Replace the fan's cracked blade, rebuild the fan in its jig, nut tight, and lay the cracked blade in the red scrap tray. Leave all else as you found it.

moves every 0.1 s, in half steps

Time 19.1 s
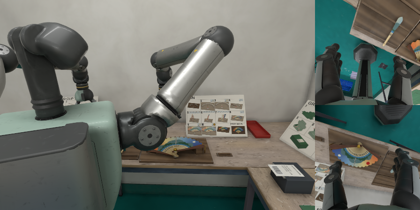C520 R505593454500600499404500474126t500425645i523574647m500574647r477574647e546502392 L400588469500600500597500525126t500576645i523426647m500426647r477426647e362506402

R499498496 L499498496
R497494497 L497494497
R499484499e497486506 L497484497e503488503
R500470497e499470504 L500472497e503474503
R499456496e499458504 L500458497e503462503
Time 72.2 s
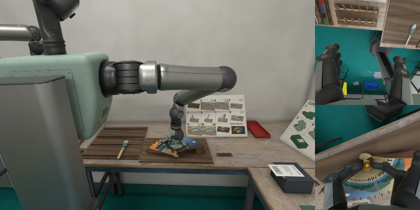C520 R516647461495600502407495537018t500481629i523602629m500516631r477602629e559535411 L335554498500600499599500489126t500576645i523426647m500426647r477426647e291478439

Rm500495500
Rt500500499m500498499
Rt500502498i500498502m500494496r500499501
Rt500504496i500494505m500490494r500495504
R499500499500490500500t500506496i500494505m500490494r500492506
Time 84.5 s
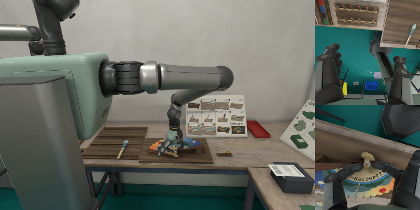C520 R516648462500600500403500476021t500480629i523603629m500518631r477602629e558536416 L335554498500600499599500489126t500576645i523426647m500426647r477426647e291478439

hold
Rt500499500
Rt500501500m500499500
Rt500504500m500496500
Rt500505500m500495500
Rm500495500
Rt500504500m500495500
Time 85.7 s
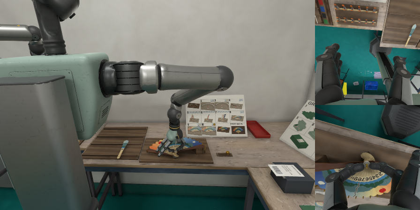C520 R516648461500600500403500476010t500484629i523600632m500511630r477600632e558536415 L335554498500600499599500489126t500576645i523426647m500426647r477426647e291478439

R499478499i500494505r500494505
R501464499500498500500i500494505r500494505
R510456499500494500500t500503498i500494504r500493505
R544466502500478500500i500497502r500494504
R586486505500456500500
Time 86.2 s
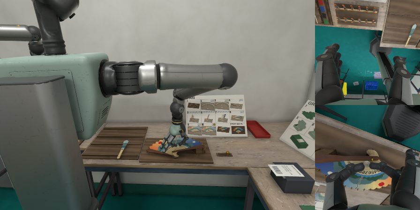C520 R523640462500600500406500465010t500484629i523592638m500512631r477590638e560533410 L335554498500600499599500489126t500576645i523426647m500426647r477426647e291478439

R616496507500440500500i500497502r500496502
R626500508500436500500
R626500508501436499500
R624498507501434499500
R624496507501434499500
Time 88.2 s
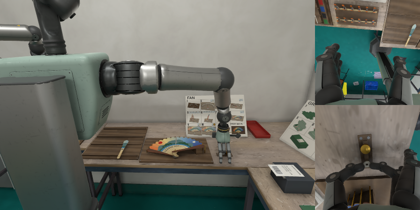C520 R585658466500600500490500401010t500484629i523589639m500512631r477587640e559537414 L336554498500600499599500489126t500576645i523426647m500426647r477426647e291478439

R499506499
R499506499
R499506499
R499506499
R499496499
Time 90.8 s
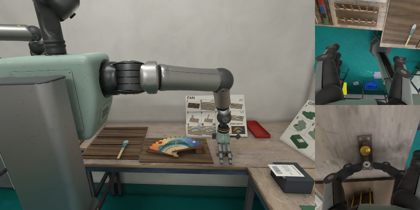C520 R585659466500600500490500401021t500479629i523602630m500518631r477602629e558538415 L336554498500600500599500489126t500576645i523426647m500426647r477426647e291478439

R497476497
R496454499
R496434499
R492424497501508501500
R475434497500536503500
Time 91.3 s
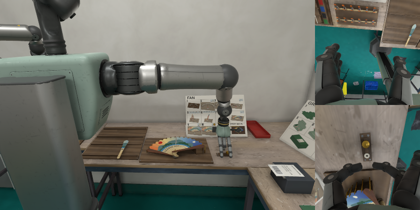C520 R584646466500600500488500401021t500479629i523602629m500518631r477602629e560533408 L336554498500600499599500489126t500576645i523426647m500426647r477426647e291478439

R456452498499564501500
R445474498497582500500
R439492498497592503500
R438500497497594503500
R439498498499594501500
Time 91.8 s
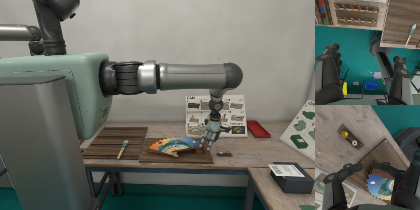C520 R570640466499600499424499436021t500479629i523602629m500518631r477602629e561532403 L336554498500600499599500489126t500576645i523426647m500426647r477426647e291478439

R441498497499594501500
R439498498500596503500
R438498497500596503500
R438498497500598503500
R438498497500596503500
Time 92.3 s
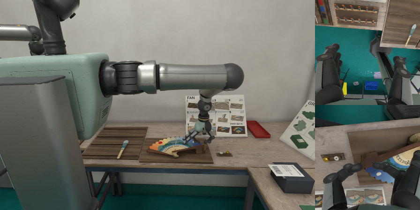C520 R554640466497600500402497519021t500479629i523602629m500518631r477602629e561532401 L336554498500600499599500489126t500576645i523426647m500426647r477426647e291478439

R439498498501594501500
R439500498501594501500
R439500498503594503500
R441504497503592503500e501500513
R446512497501584501500e500500520
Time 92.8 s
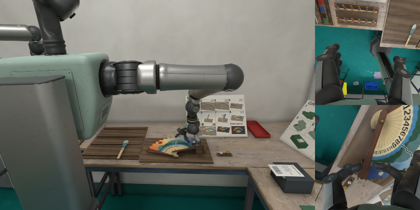C520 R538641466498600504451496587021t500479629i523602629m500518631r477602629e561532401 L335554498500600499599500489126t500576645i523426647m500426647r477426647e291478439

R465528498501556501500
R483536497501524501500
R497522497500508500500
R500508497
hold
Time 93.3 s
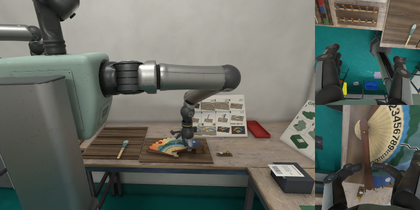C520 R533647466499600505477495597021t500479629i523602629m500518631r477602629e560534405 L336554498500600499599500489126t500576645i523426647m500426647r477426647e291478439

hold
hold
R499502499
R497506500
R499508499
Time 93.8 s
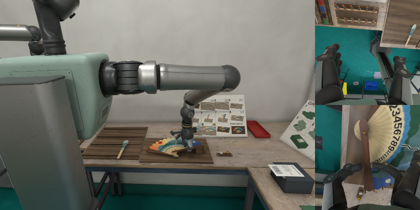C520 R533648466499600505476495597021t500479629i523602629m500518631r477602629e560534406 L335554498500600500599500489126t500576645i523426647m500426647r477426647e291478439

R500508497
R500508497
R499506499
R500498497
R500496497m500501501
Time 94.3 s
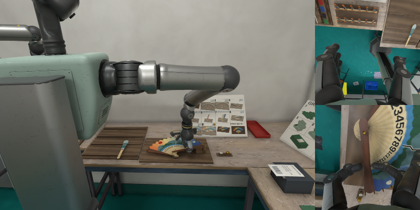C520 R533649466499600505476495597021t500479629i523602629m500518630r477602629e560534406 L335554498500600500599500489126t500576645i523426647m500426647r477426647e291478439

Rm500501501
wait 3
Rt500501500m500499500
Rt500505500m500495500
hold
Rm500495500
Rt500503500m500495500
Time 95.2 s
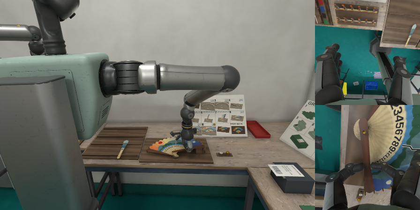C520 R533649466499600505476495597013t500483629i523602629m500514631r477602629e560534406 L335554498500600499599500489126t500576645i523426647m500426647r477426647e291478439

Rt500503500m500495500
Rt500503500m500495500
Rt500500499m500499499
Rt500501498i500496503m500496497r500497502
Ri500494505r500495504
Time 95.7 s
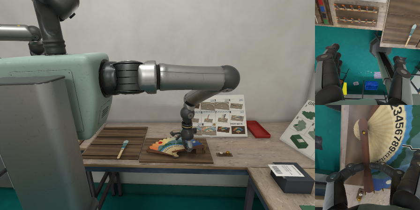C520 R533649466499600505476495597009t500484629i523602630m500511631r477601630e560534406 L335554498500600500599500489126t500576645i523426647m500426647r477426647e291478439

R499498499t500503499i500494505m500496498r500494505
R499488499i500494505r500494505
R499474499i500494505r500494505
R499466499t500502499i500495504r500495504
R493462499i500498501r500497502
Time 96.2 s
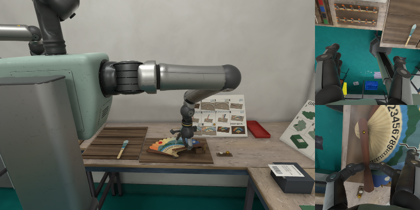C520 R533645466499600505476495597009t500485629i523593637m500511631r477593637e560533404 L335554498500600499599500489126t500576645i523426647m500426647r477426647e291478439

R462470507501484501500i500501499r500499500
R425482515501466501500i500501499
R397492520503452500500i500498501r500498501
R385498523503446500500
R378498524503446503500e478512589
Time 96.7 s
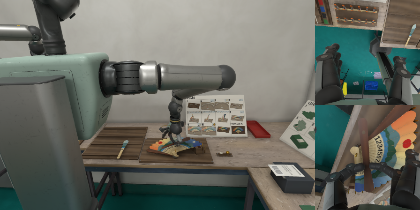C520 R513640470496600506447493584009t500485629i523590638m500511631r477590638e559535415 L335554498500600499599500489126t500576645i523426647m500426647r477426647e291478439

R378498524503444503500i500498501r500498501e471510596
R380498523503444503500e460512601
R380498523503446503500
R381498524503446503500
R382500523501446504500
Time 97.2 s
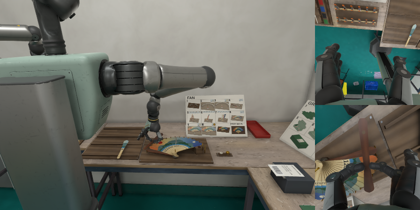C520 R481640477491599505412489547009t500485629i523588639m500511631r477588639e547539442 L335554498500600500599500489126t500576645i523426647m500426647r477426647e291478439

R382504523501446504500
R392512522501450504500e423514584
R421536516501462504500
R455558508501478501500
R484562501501492501500
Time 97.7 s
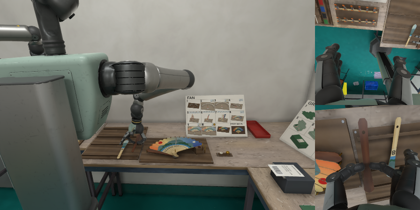C520 R456648482487599501401487510009t500485629i523588639m500511631r477588639e530545460 L335555498500600499599500489126t500576645i523426647m500426647r477426647e291478439

R499552499501498501500
R504530499
R503510497
R501500499500500500500
hold
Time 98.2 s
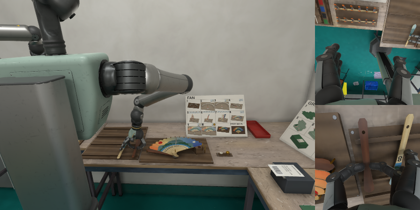C520 R455655482486599501401486509009t500485629i523588639m500511631r477588639e529550460 L335554498500600500599500489126t500576645i523426647m500426647r477426647e291478439

hold
R501502499
R501506499
R501508496
R501506499
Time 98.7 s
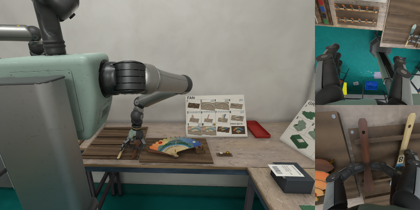C520 R455657482486599501401486509009t500485629i523588639m500511631r477588639e528551460 L335554498500600499599500489126t500576645i523426647m500426647r477426647e291478439

R501506499
R501506499
R501498499
hold
hold
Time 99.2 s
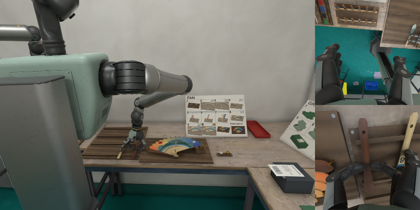C520 R456657482486599501401486509009t500485628i523588639m500511631r477588639e528551460 L335554498500600500599500489126t500576645i523426647m500426647r477426647e291479439

hold
R500498497
hold
Rt500501500
Rm500499500
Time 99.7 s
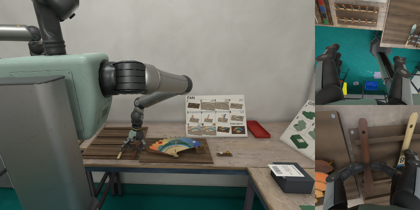C520 R456657482486599501401486509009t500485629i523588639m500511631r477588639e528551460 L335554498500600499599500489126t500576645i523426647m500426647r477426647e291478439

Rt500499500m500501500
hold
Rt500498500m500502500
R500500497m500502500
Rt500496500i500503498m500505500r500503498
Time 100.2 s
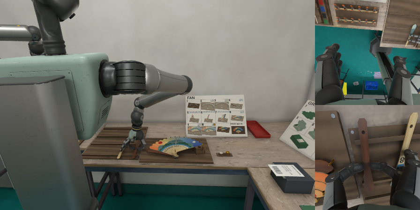C520 R456657482486599501401486509012t500483629i523588639m500513631r477588639e528551460 L335554498500600499599500489126t500576645i523426647m500426647r477426647e291478439

Rt500497500i500508494m500505500r500509494
Rt500498500i500510493r500510493
Ri500508494r500509494
Ri500506496r500506495
Ri500505496r500504497
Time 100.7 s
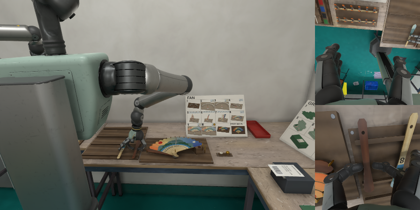C520 R455657482486599501401486509019t500481629i523599632m500518631r477601631e528551460 L335554498500600499599500489126t500576645i523426647m500426647r477426647e291478439

hold
Rr500504497
Ri500503497r500502498
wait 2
R501500499r500503498
R503500497
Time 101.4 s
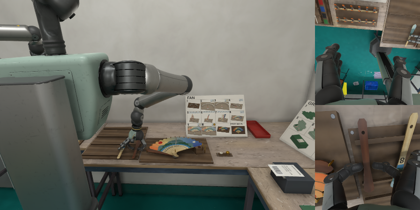C520 R455657482486599501401486509020t500480629i523601631m500518631r477601631e528551460 L335554498500600499599500489126t500576645i523426647m500426647r477426647e291478439

R503500497i500503497r500502498
hold
hold
R501478499
R501454499
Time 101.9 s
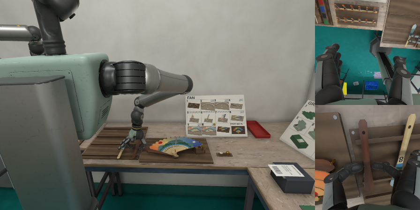C520 R456656482486599501401486509020t500480629i523601631m500518631r477603629e529550460 L335554498500600499599500489126t500576645i523426647m500426647r477426647e291479439

R506430497500502500500
R517422492500508500500
R552440488499522499500
R589470482497536497500e561472443
R610488478500544497500e570476423
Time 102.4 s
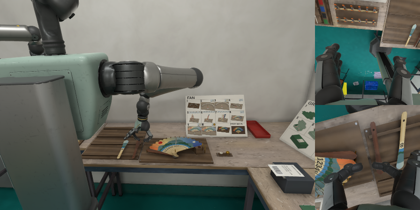C520 R470640480488599503405488528020t500480629i523601631m500518631r477603629e539541452 L335554498500600499599500489126t500576645i523426647m500426647r477426647e291479439

R616496475500546497500
R618500474497546497500
R618500477497546497500
R616500478499548496500
R613498478497548497500
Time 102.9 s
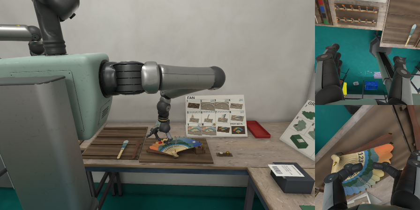C520 R501640474493600506426491566020t500480629i523601631m500518631r477603629e555537427 L335554498500600500599500489126t500576645i523426647m500426647r477426647e291479439

R615498477497548497500
R618500477497546497500
R612506477497544497500
R602514481497542497500
R564528488497526497500
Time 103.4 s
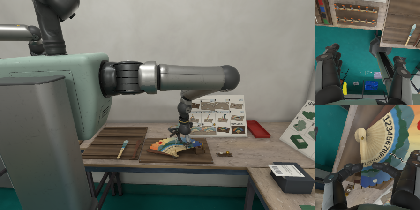C520 R531643469497600505458494591020t500480629i523601631m500518631r477603629e560534407 L336554498500600500599500489126t500576645i523426647m500426647r477426647e291479439

R530538493499512499500
R509526497
hold
hold
R497498497
